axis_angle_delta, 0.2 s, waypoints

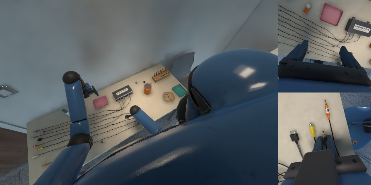R 331 -227 15, -5 -20 -98, -97 26 0, 17. L 578 31 287, 4 -4 -100, 0 -100 4, 94. Base. Camera 87 -39 940, 44 -30 -85, -57 -82 0

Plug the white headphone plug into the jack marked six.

right position: -0.1 0.0 -0.1; rotation: 0.62 0.79 0.01 0.2; gripper: 0.0
left position: 0.0 0.0 0.0
base: 0.0 0.0 0.0
